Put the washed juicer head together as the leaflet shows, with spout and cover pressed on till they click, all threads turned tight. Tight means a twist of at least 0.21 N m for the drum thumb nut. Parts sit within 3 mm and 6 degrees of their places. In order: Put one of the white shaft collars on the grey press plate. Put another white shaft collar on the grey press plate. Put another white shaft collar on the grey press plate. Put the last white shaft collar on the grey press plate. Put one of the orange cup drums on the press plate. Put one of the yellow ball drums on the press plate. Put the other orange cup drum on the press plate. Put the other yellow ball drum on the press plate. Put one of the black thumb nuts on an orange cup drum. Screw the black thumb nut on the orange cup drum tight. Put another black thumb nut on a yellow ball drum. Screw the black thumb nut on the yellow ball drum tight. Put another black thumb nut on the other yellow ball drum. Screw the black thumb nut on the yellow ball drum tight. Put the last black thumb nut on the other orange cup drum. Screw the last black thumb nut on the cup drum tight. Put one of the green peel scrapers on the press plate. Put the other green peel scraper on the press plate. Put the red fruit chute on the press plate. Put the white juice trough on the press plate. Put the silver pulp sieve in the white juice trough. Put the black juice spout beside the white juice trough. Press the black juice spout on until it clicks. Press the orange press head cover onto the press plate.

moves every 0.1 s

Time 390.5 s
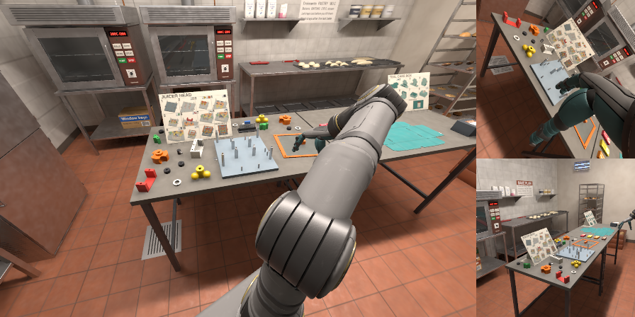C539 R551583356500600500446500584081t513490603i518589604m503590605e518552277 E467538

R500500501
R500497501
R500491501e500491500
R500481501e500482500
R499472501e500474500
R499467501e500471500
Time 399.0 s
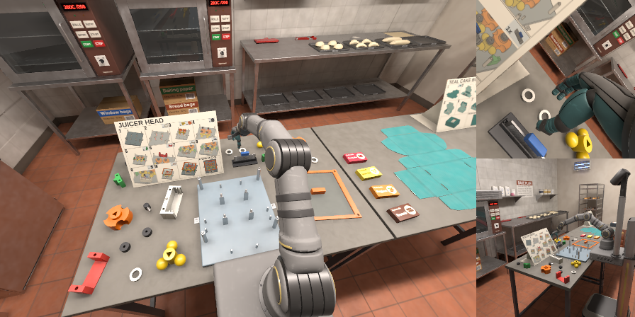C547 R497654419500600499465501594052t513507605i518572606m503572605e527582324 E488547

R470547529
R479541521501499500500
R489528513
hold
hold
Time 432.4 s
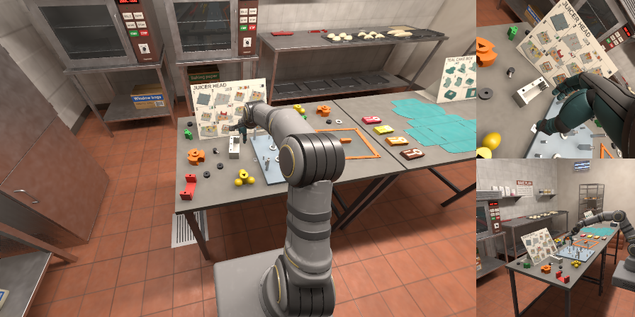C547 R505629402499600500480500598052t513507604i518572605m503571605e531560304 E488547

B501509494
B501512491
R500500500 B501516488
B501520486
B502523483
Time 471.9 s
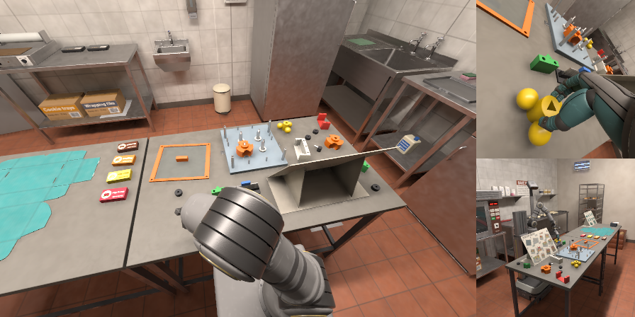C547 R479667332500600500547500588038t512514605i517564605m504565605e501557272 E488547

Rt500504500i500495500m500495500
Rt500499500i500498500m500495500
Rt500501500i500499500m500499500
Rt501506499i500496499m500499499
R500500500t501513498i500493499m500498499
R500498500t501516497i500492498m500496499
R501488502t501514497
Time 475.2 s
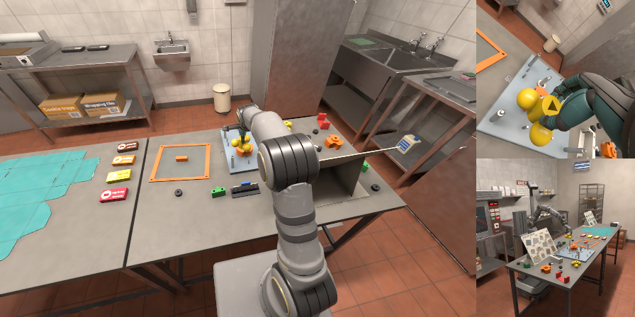C547 R505632402500600500501500600033t513515604i518561605m504561605e521560302 E488547

B499488500
B497479500
B496471500
B496463500
B496455500
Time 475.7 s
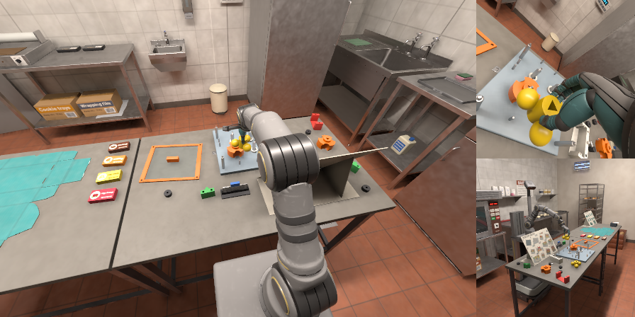C547 R506632402500600500501500600033t513515604i518561605m504561605e519560302 E488547

B495448500
B493443500
B493438500
B493433500
B493430500
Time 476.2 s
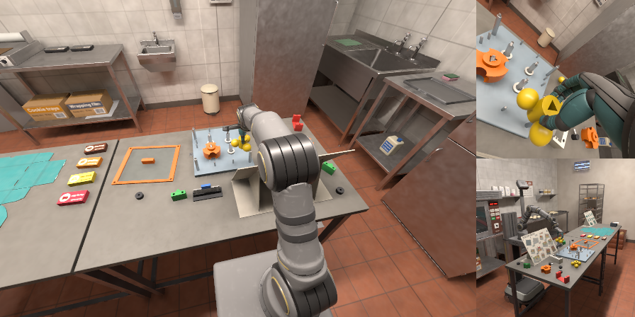C547 R506632402500600500501500600033t513515604i518561605m504561605e518560302 E488547

B492428500
B492427500
B492427500
B492429500
B492431501
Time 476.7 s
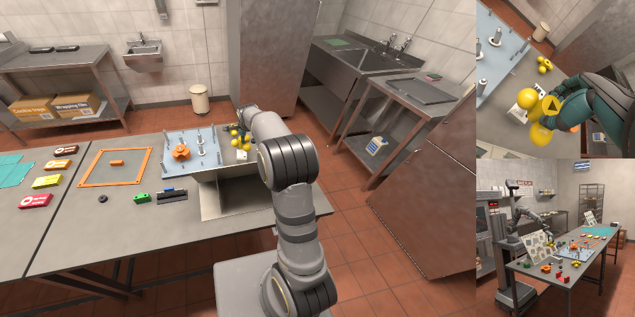C547 R505632402500600500501500600033t513515604i518561605m504561605e517560302 E488547

B493434501
B493438500
B494443500
B494450500
B495457500
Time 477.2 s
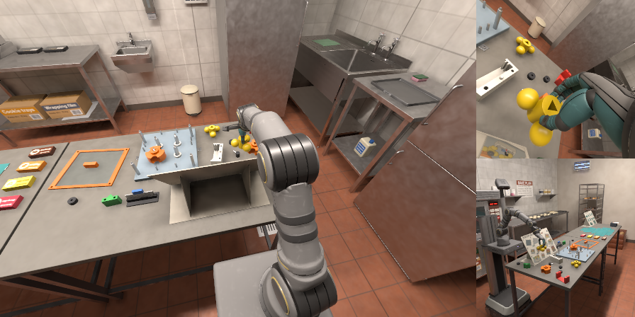C547 R505632402500600500501500600033t513515604i518561605m504561605e518560302 E488547

B496464500
B497471500
B498480500
B499489500
B500496501
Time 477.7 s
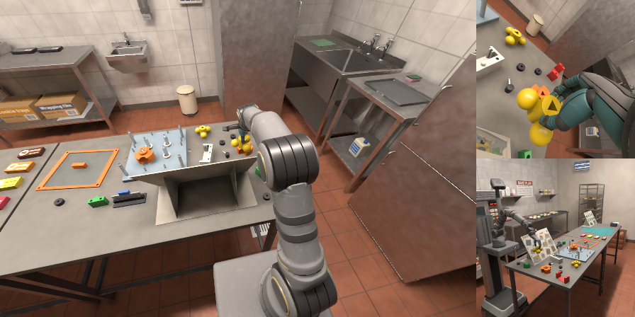C547 R505632402500600500501500600033t513515604i518561605m504561605e520560302 E488547

B500496503
B500492508
B501486513
B501480518
B502475522
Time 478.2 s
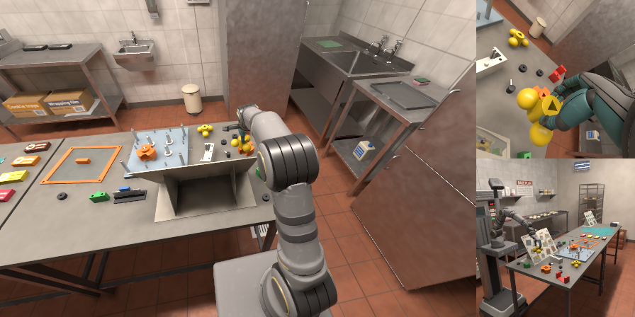C547 R506632402500600500501500600033t513515604i518561605m504561605e521560302 E488547

B502470526
R501499500 B503466531
B503462535
B503457539
B504453543
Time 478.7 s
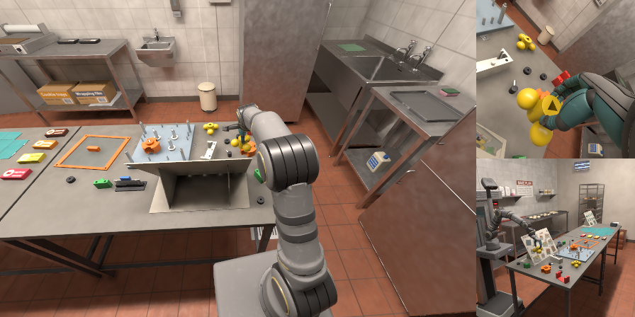C547 R506632402500600500501500600033t513515604i518561605m504561605e520560302 E488547

B504449547
B505445551
B505441554
B506438557
B506435559
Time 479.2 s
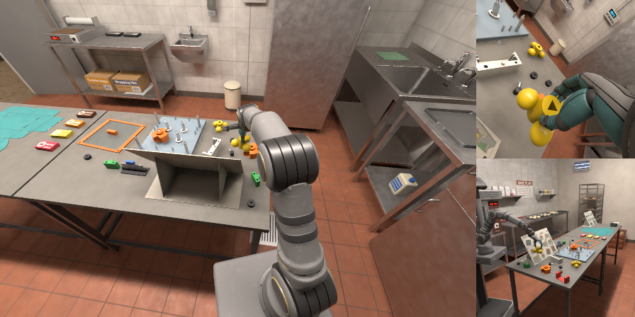C547 R505632402500600500501500600033t513515604i518561605m504561605e519560302 E488547

B507432561
B507430564
B508428566
B508427567
B508425569
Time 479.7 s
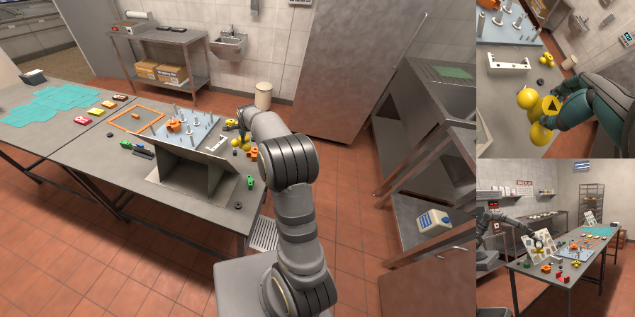C547 R505632402500600500501500600033t513515604i518561605m504561605e518560302 E488547

B508424570
B508423570
B509423570
B509423571
B509423571
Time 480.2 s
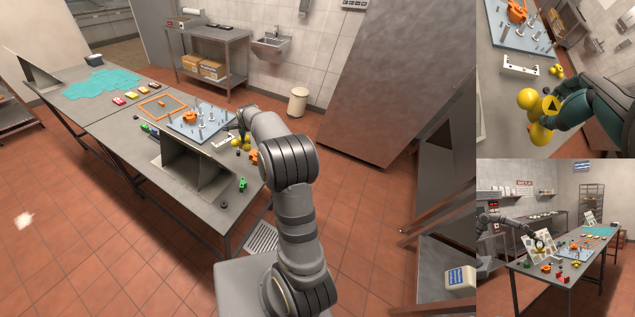C547 R505632402500600500501500600033t513515604i518561605m504561605e518560302 E488547

B508423570
B508424569
B508426568
B508428567
B507430565
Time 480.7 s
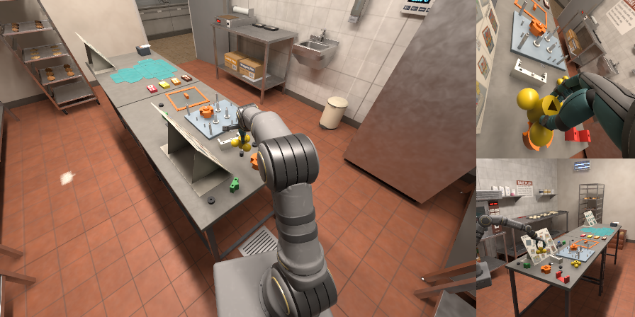C547 R505632402500600500501500600033t513515604i518561605m504561605e518560302 E488547

B507432562
B506434560
B506437557
B505441554
B505444551
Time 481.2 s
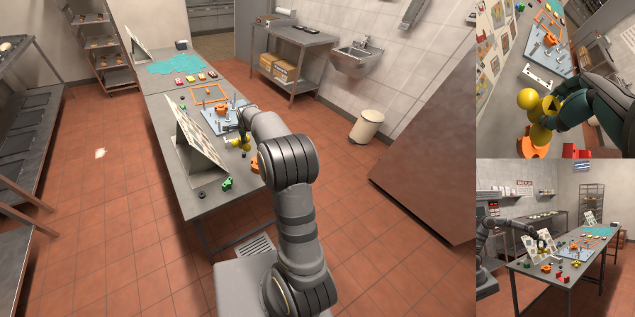C547 R505632402500600500501500600033t513515604i518561605m504561605e519560302 E488547

B505448548
B505452545
B504456541
B503460536
B502464532
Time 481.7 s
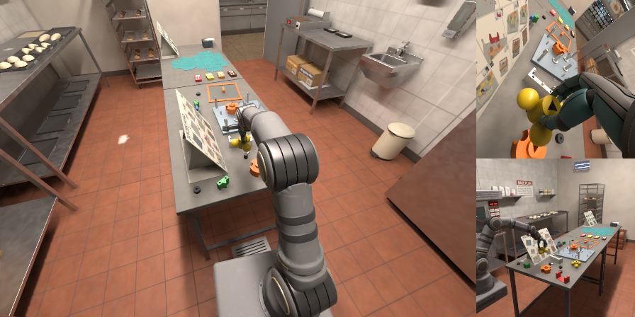C547 R505632402500600500501500600033t513515604i518561605m504561605e519560302 E488547

B502469528
B502474524
B501479519
B501484514
B501490509
